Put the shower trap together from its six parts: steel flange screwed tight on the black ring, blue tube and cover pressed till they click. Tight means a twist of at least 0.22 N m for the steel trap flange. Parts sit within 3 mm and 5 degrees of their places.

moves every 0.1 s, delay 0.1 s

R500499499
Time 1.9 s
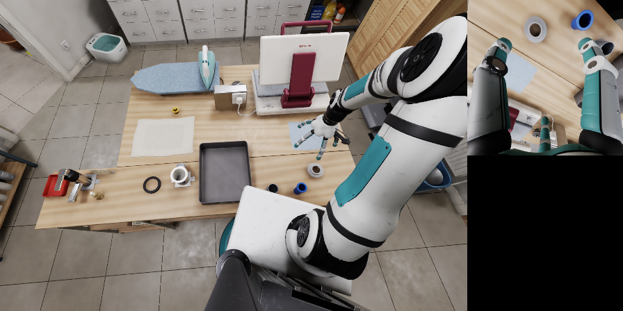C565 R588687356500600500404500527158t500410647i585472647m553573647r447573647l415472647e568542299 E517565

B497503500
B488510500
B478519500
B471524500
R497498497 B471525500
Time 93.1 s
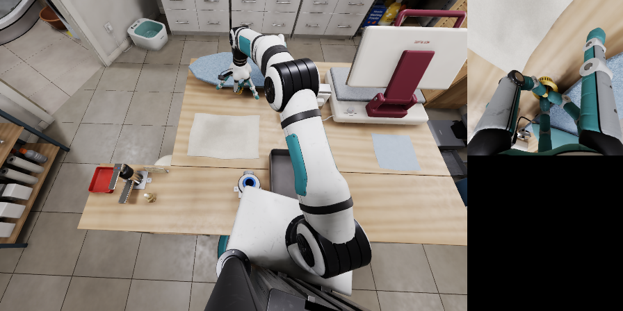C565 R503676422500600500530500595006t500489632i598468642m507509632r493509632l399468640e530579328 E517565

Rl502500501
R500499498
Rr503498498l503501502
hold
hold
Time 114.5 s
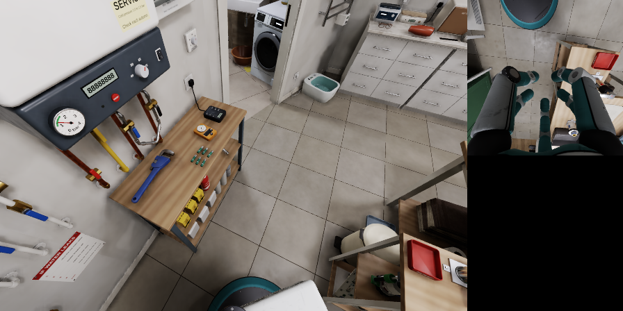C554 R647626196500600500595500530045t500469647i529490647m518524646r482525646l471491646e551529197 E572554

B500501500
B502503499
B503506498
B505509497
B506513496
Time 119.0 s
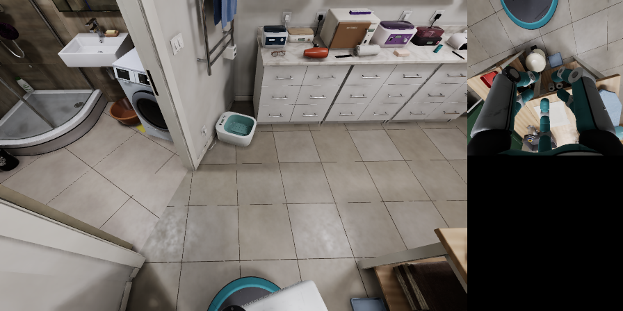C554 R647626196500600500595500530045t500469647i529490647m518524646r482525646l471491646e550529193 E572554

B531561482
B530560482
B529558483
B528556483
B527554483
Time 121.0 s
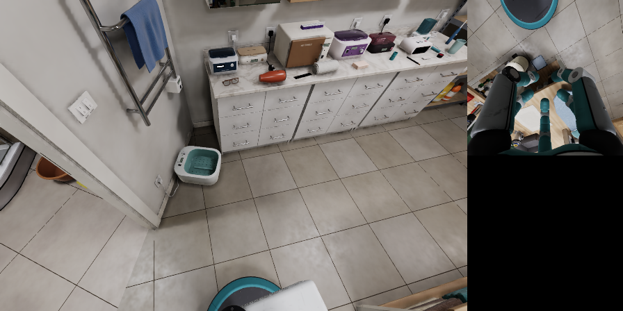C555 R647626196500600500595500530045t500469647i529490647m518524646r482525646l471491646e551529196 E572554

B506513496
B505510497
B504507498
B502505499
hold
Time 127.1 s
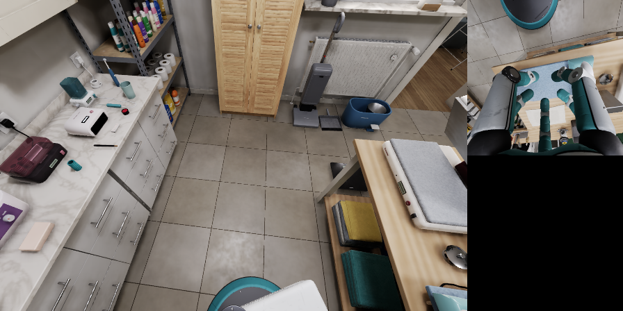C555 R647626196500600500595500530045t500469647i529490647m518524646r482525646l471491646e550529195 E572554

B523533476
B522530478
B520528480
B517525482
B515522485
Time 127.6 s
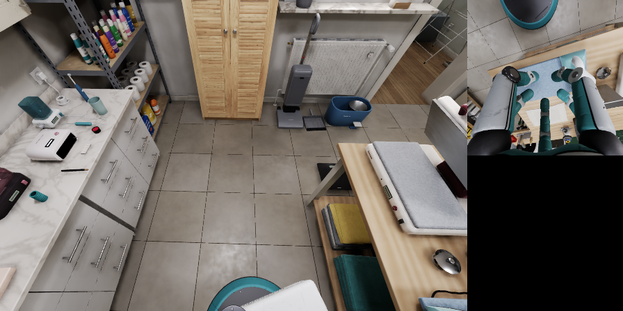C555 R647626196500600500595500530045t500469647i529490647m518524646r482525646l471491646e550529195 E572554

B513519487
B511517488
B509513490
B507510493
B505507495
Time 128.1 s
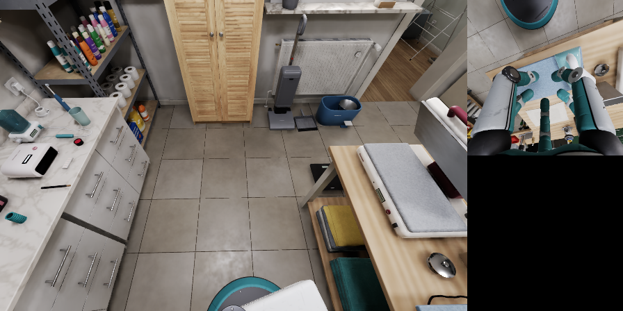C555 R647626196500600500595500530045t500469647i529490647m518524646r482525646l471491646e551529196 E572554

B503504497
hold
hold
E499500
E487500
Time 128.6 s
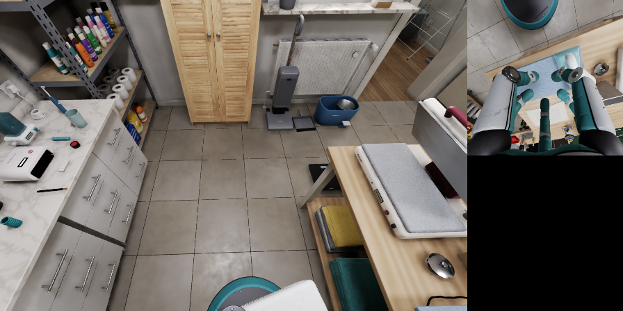C554 R647626197500600500595500530045t500469647i529490647m518524646r482525646l471491646e551529197 E572554

E463501
E431502
E399504
E373505
E356506
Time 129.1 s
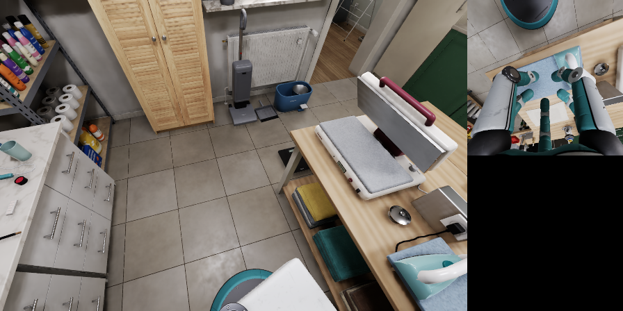C555 R650626244500600500582500558045t500469647i529490647m518524646r482525646l471491646e559529215 E554555

E349506
E352506
E366505
E390504
E422503
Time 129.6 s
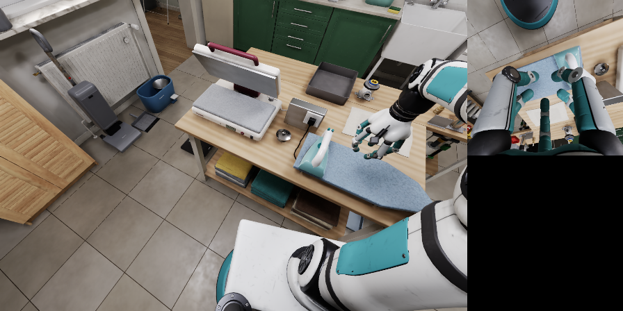C557 R598625348500600500517500598045t500469647i529490647m518524646r482525646l471491646e553528263 E509557

E456502
hold
hold
hold
hold
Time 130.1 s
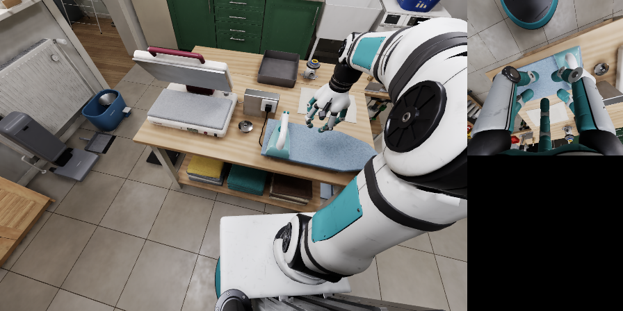C557 R572625366500600500497500600045t500469647i529490647m518524646r482525646l471491646e546528274 E497557

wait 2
R494503507
R487506516
R480510525
R475513532
R471515536
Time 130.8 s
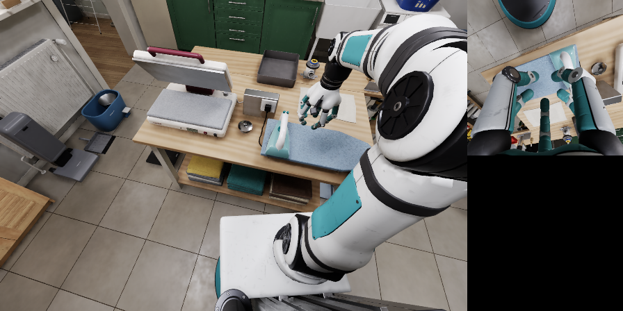C557 R567628372500600500497500600045t500469647i529490647m518524646r482525646l471491646e546529280 E497557

R469515537
R469515537
R469515538
R470516538
R470516537
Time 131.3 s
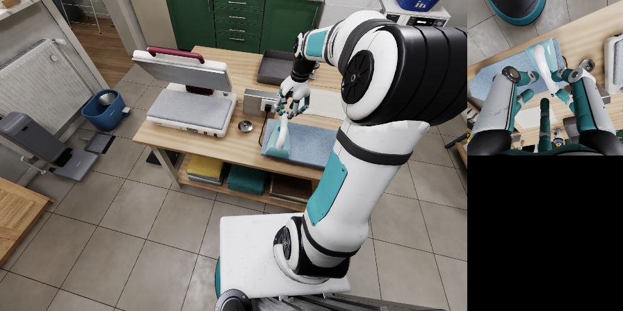C557 R550636393500600499497501600045t500469647i529490647m518524646r482525646l471491646e545535299 E497557

R469515537
R469514537
R470515537
R470515538
R470515538
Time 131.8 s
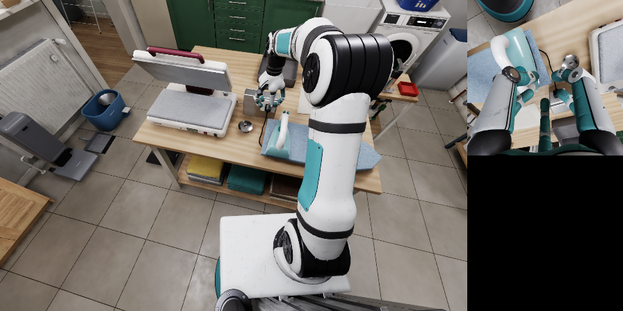C557 R532645414500600499497501600045t500469647i529490647m518524646r482525646l471491646e539546319 E497557

R470516537
R472521535
R475527531
R483537521
R491545511
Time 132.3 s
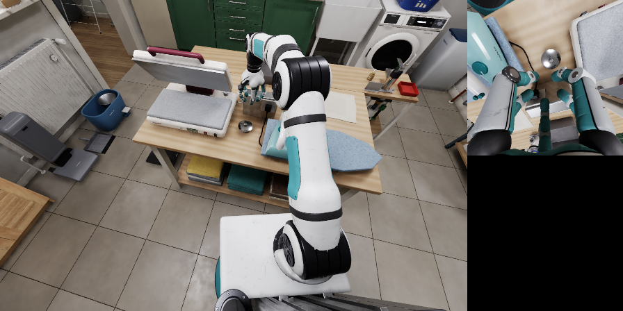C557 R516657433500600499497501600045t500469647i529490647m518524646r482525646l471491646e532566336 E497557

R498550503
R501550500
R501547499
R501541499
R501530499
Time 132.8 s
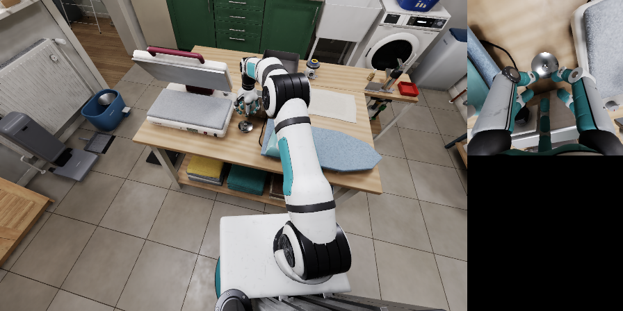C557 R513683436500600500497500600045t500469647i529490647m518524646r482525646l471491646e529580344 E497557

R501519499
R501509499
R501503499
hold
hold
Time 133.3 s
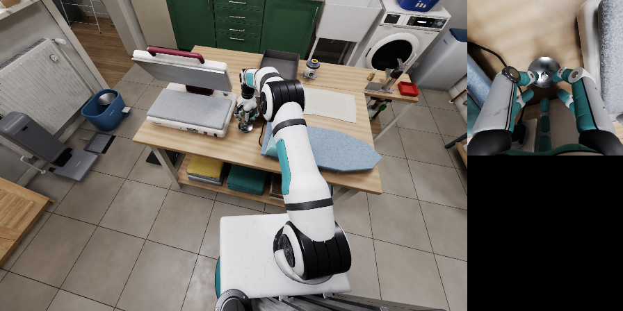C557 R513694436500600500497500600045t500469647i529490647m518524646r482525646l471491646e529585346 E497557

hold
hold
hold
R502498499
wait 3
R502509499t500504500i496501500m498498500r502498500l503501500
R503518499t500505500i495502500m497497500r503497500l504501500
R503523499t500505500i495502500m497497500r503497500l504501500
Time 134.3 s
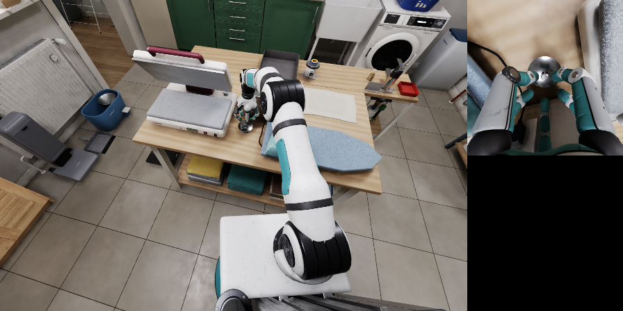C557 R513695437500600500497500600044t500470647i529491647m518524646r482524646l472491646e529586346 E497557

R502521499t500504500i495502500m497496500r503496500l505501500
R501517498t500502499i497501499m499498499r501498499l502501499
R501512499t500505498i492502497m496494497r504494497l507502497
R501506499t500501500i499500500m499499500r501498500l501501500
Rt500503499i495501498m498497499r502497499l504501499
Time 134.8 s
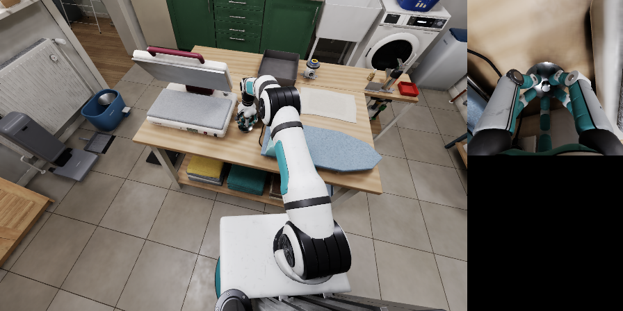C557 R514705436500600500497500600032t500477646i522493646m514519645r486519645l478493645e529592348 E497557

Rt500506498i492503496m495494497r505494497l508503497
Rt500499501i501500501m501501501r499501501l499500501
Rt500498501i503499502m502502502r498502502l497499502
Rt500500502i501500503m501501503r499501503l499500503
Rt500503501i498501501m499498501r502498501l502501501
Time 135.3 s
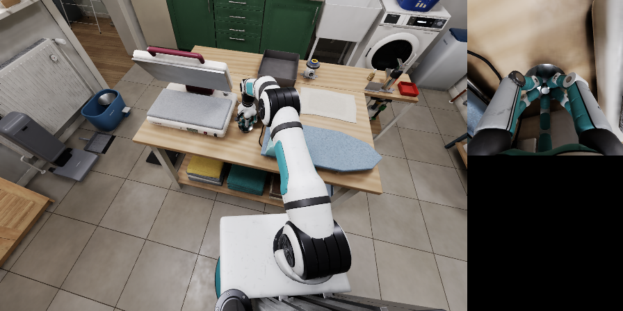C557 R514706436500600500497500600026t500479646i518494645m513517645r487517645l481494645e529593349 E497557

Rt500504500i496501500m497497500r503497500l504501500
Rt500505500i495501500m497496500r503496500l505502500
Rt500505500i495501500m497496500r503496500l505501500
Rt500505500i495502500m497496500r503496500l505501500
Rt500505500i499500500m497496500l501500500
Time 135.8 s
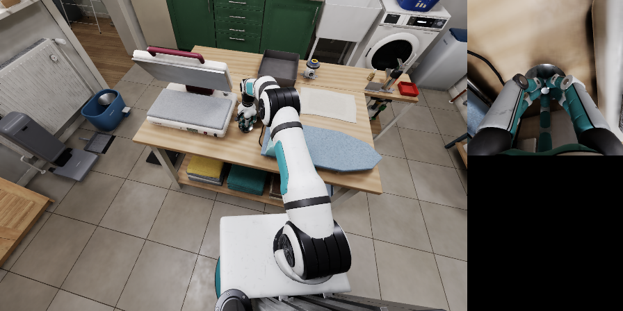C557 R514706436500600500497500600017t500484647i515495647m510514647r490514647l484495647e529593349 E497557

Rt500502499i496501498m498497498r502497498l504501498
Rt500506496i490503494m495492494r506492494l510503494
Rt500510494i485505491m491488491r509487491l515505491
Rt500511493i484505490m491488491r509486490l516505490
R501497499r509487491
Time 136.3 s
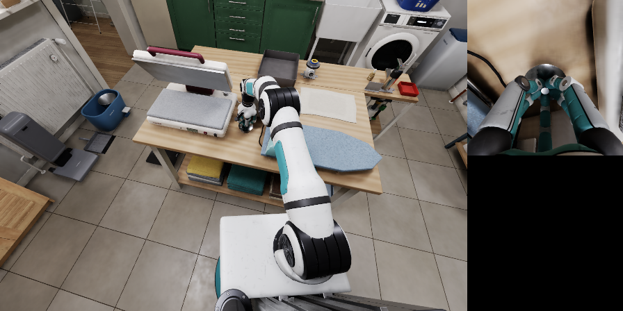C557 R514706436500600500497500600013t500486647i513496646m509512646r491513646l486496647e529593349 E497557

R501487499i485505491l515505491
R501475499
R501461499
R501451498
R501445499
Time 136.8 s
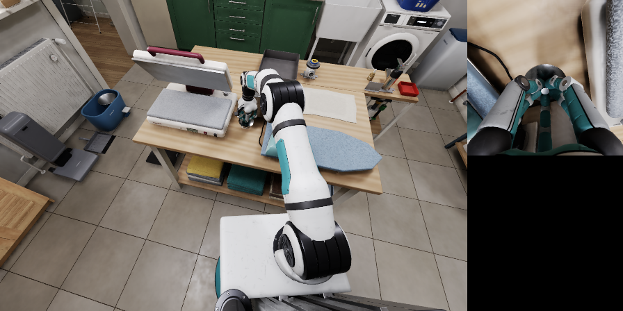C557 R514694436500600500497500600013t500487646i513496646m509512646r491513646l486496646e529586346 E497557

R501444499
R501444499
R501443499
R501443499
R501443499
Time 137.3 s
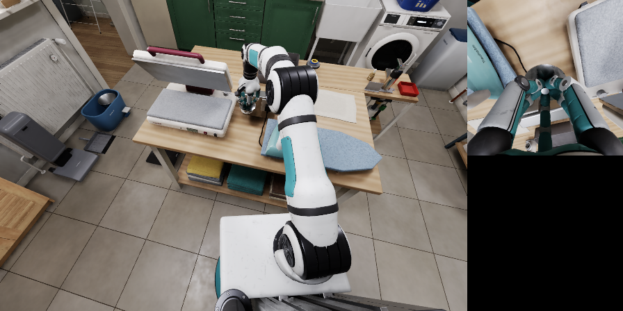C557 R514663436500600500497500600013t500487646i513496646m509512646r491513646l486496646e530572340 E497557

R501444499
R503444497
R508446490
R515451482
R524462471
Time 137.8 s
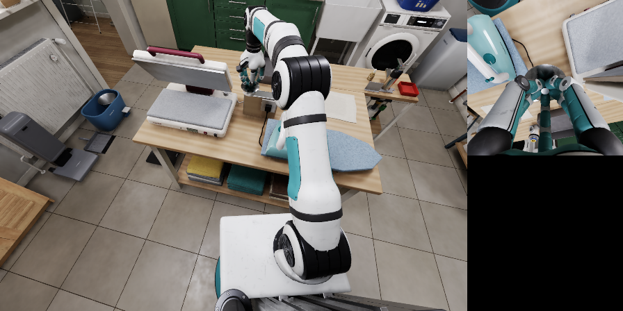C557 R516634434500600500497500600013t500487646i513496646m509512646r491513646l486496646e532563334 E497557

R531475463
R535487458
R536495456
R536499456m491489492r508486491
R536499456
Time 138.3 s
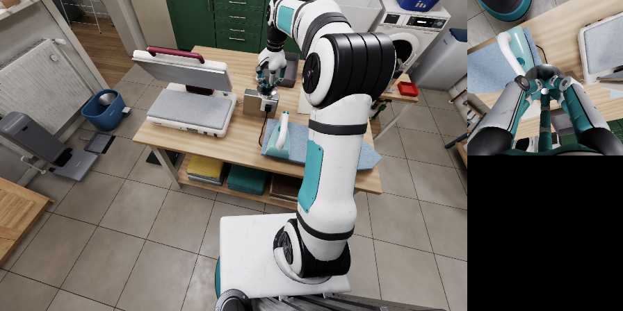C557 R533625414500600501497499600013t500487646i513496646m509512646r491513646l486496646e539544315 E497557

R536499456
R536499456
R536499456
R536499456
R536499456
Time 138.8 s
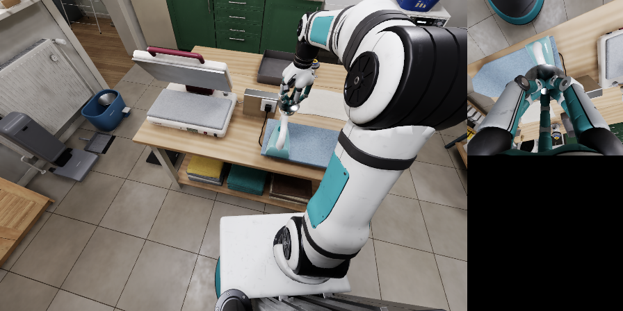C557 R553625390500600501497499600013t500487646i513496646m509512646r491512646l486496646e545533295 E497557

R535499456
R533499459
R530499463
R523499472
R515499482
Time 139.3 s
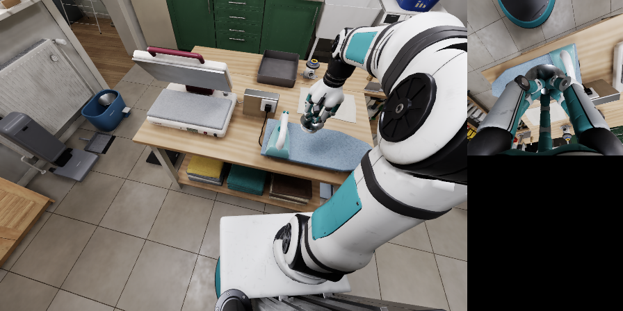C557 R570625369500600501497499600013t500487646i513496646m509512646r491512646l486496646e546529277 E497557

R507500491
R503499497
R501499499
hold
hold
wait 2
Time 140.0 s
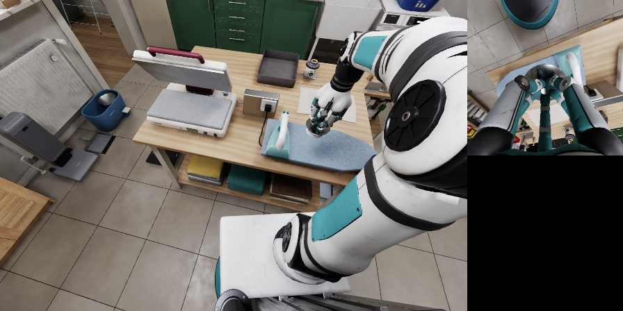C557 R573625366500600500497500600013t500487646i513496646m509512646r491512646l486496646e546528274 E497557

R500500499
hold
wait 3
B499498501
B497495504
B495492506
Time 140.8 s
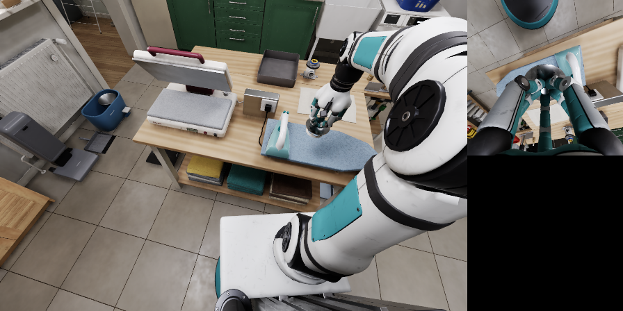C557 R573625366500600500497500600013t500487646i513496646m509512646r491512646l486496646e546528274 E497557

B493489507
B492487509
B491484511
B489482513
B488479515
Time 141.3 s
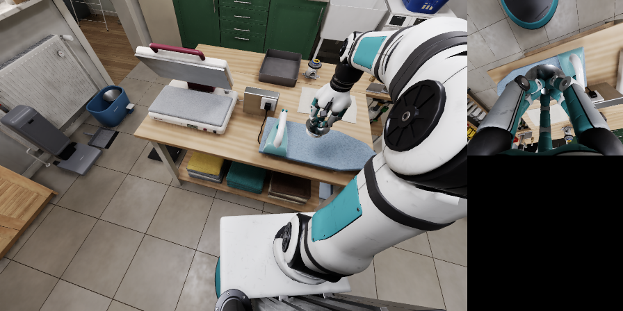C557 R573625366500600500497500600013t500487646i513496646m509512646r491512646l486496646e545528274 E497557

B486477516
B485474518
Ri485504491l514506492 B483472520
B482469522
B481467523
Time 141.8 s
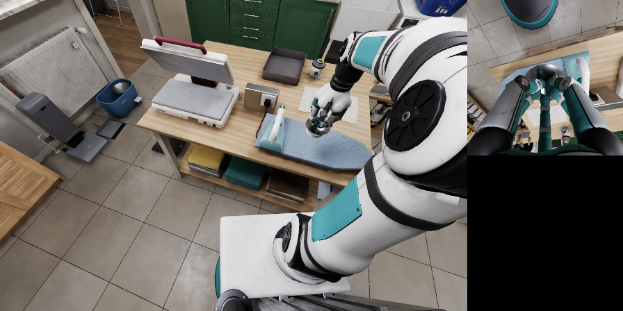C557 R573625366500600500497500600013t500487646i513496646m509512646r491512646l486496646e544528275 E497557

B480465524
B479463526
B477461528
B476459529
B475457530
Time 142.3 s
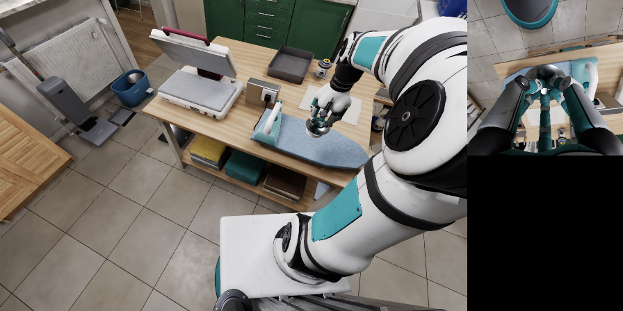C557 R573625366500600500497500600013t500487646i513496646m509512646r491512646l486496647e544528275 E497557

B475455531
B474454532
R501500500 B473452533
B472451535
B471449536
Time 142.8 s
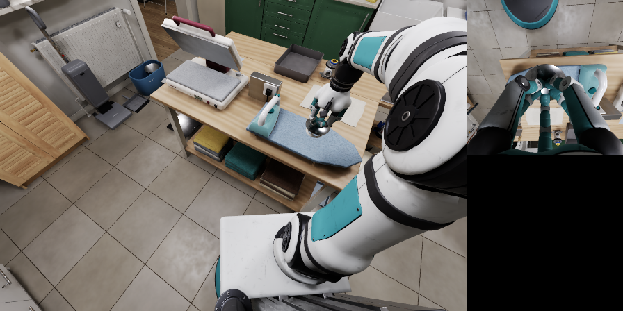C557 R573625366500600500497500600013t500487646i513496646m509512646r491512646l486496647e543528275 E497557

B470448536
B470447537
B469446538
B469445538
B468444539
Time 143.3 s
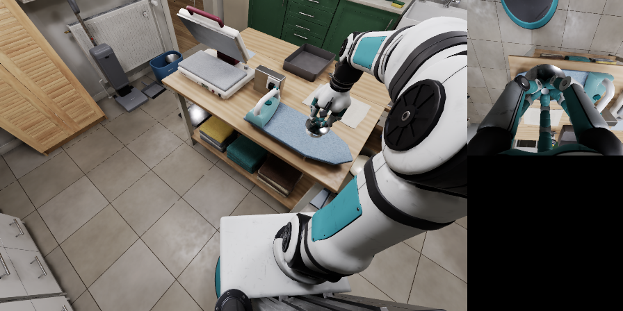C557 R573625366500600500497500600013t500487646i513496646m509512646r491512646l486496647e543528276 E497557

B468443540
B468443540
B468443540
B468442540
B468442540
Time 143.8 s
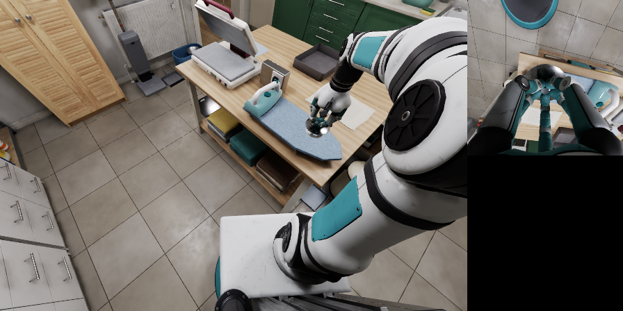C557 R573625366500600500497500600013t500487646i513496646m509512646r491512646l486496647e543528276 E497557

B467442540
B467442540
B468442540
B468443540
Rt500510495l515505491 B468444539
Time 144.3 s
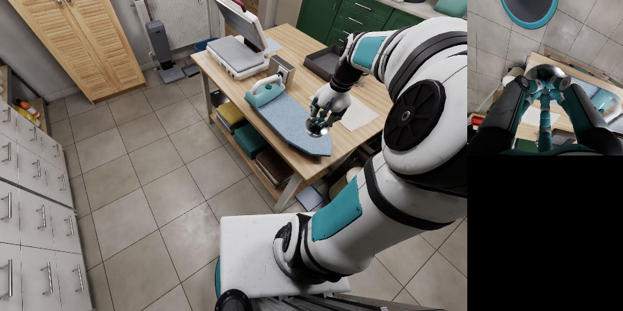C557 R573625366500600500497500600013t500487646i513496646m509512646r491512646l486496647e543528276 E497557

B469445539
B469445538
B469446538
B470447537
B471448536
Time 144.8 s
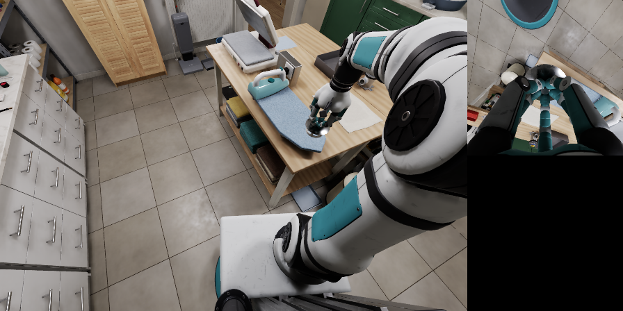C557 R573625366500600500497500600013t500487646i513495646m509512646r491512646l486496647e543528276 E497557

B471449535
B472450535
B473452534
B474454532
B474456531
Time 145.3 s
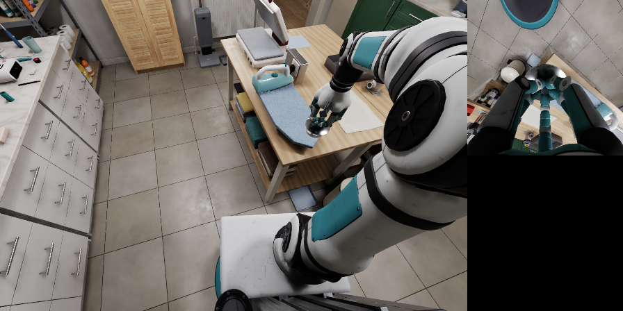C557 R573625366500600500497500600013t500487646i513495646m509512646r491512646l486496647e543528275 E497557

B475457530
B476459529
B478461527
B479463526
B480465524
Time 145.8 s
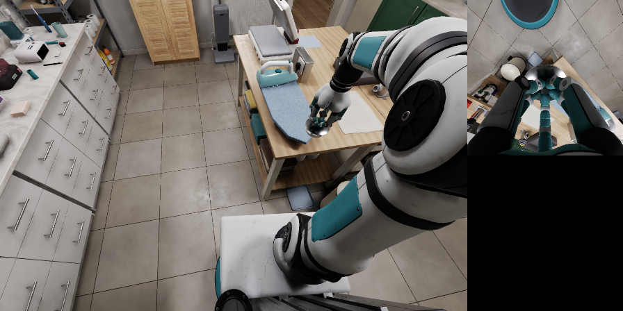C557 R573625366500600500497500600013t500487646i513495646m509512646r491512646l486496647e544528275 E497557

B481468523
B482470521
B484472520
B485475518
B486477516
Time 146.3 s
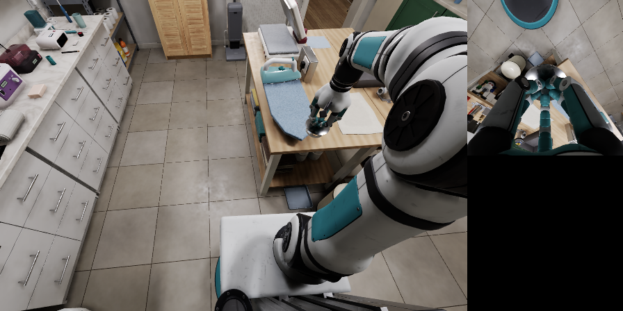C557 R573625366500600500497500600013t500487646i513495646m509512646r491512646l486496647e544528275 E497557

B488480514
B490482513
B491485511
B492487509
Rt500510494r507485491l515506491 B494490507
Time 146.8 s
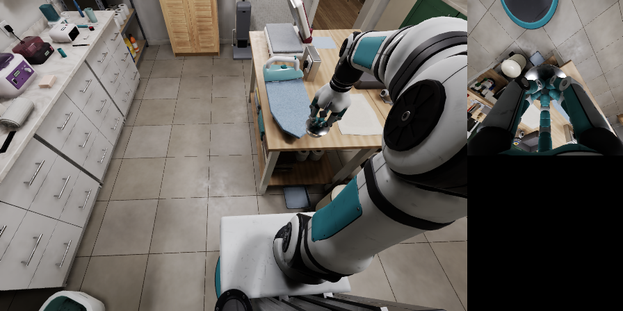C557 R573625366500600500497500600013t500487646i513495646m509512646r491512646l486496647e545528274 E497557

B495492505
B497495503
hold
B499499501
B498497501
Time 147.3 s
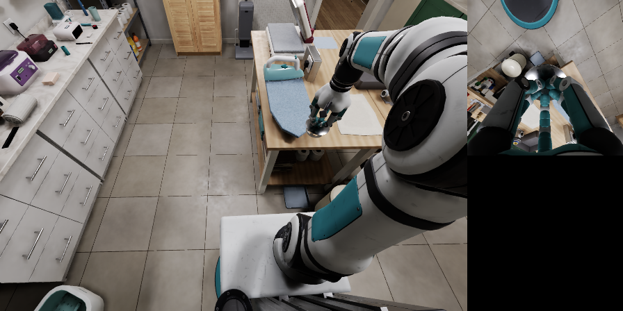C557 R573625366500600500497500600013t500487646i513496646m509512646r491512646l486496647e545528274 E497557

B497495502
B496492503
B495490503
B494487504
B493485504
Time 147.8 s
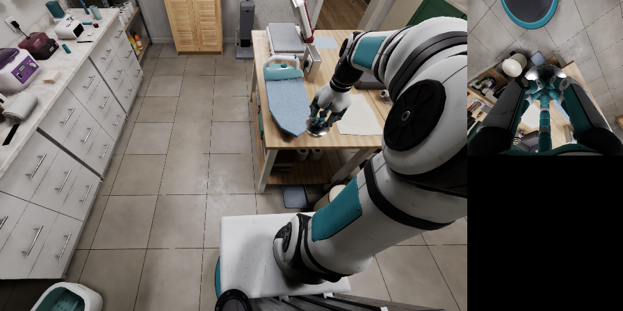C557 R573625366500600500497500600013t500487646i513496646m509512646r491512646l486496647e545528274 E497557

B492483505
Rr508486491 B490481506
B489479507
B488476508
B487474508
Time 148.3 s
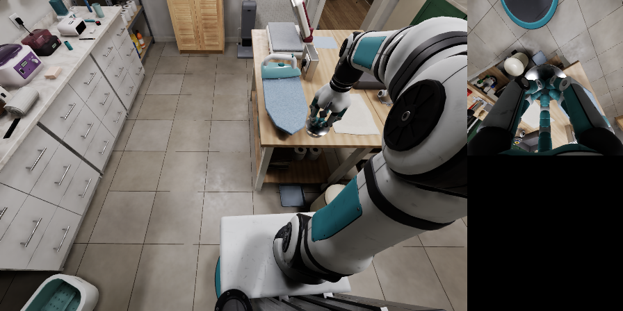C557 R573625366500600500497500600013t500487646i513496646m509512646r491512646l486496647e545528274 E497557

B486472509
B485470509
B484468510
B483466511
B482464512
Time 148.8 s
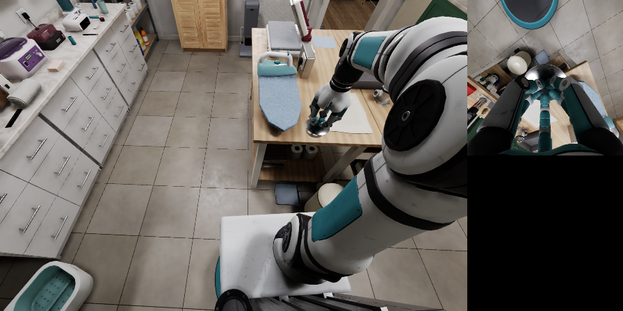C557 R573625366500600500497500600013t500487646i513496646m509512646r491512646l486496647e544528275 E497557

B481462512
B480460512
B479458513
B478456514
B478455514
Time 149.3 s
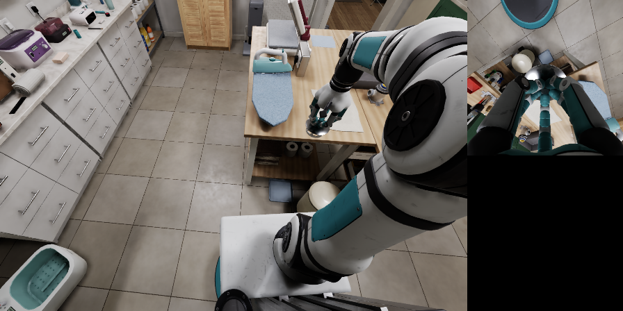C557 R573625366500600500497500600013t500487646i513496646m509512646r491512646l486496647e543528275 E497557

B477454514
B476452515
B476450516
B475449516
B474448516
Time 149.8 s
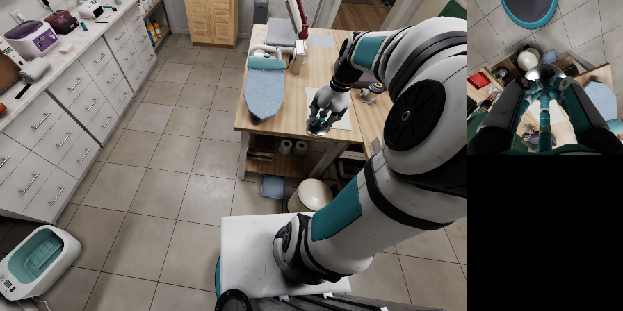C557 R573625366500600500497500600013t500487646i513496646m509512646r491512646l486496647e543528275 E497557

B474447516
B474446517
Rt499510494m492490493r509487491 B473445518
B472444518
B472443518
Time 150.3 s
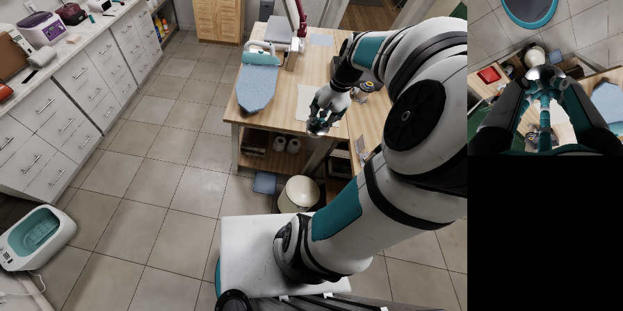C557 R573625366500600500497500600013t500487646i513496646m509512646r491512646l486496647e543528275 E497557

B472442518
B472441518
B471441518
B471441518
B471441519
